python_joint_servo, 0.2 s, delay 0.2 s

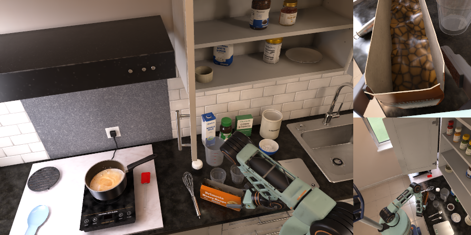R joints 61 82 -26 124 142 96 -173, 185 -433 931, 72 -50 -48, -57 -82 0, 80. Torso joints 374. Camera 522 331 2117, -9 -78 -62, -98 17 -6
arm.servo_j([1.065, 1.428, -0.457, 2.169, 2.484, 1.674, -3.015])
arm.gripper.move(0.080)
torso.move(0.374)

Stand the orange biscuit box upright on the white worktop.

arm.servo_j([1.062, 1.393, -0.475, 2.214, 2.467, 1.681, -3.007])
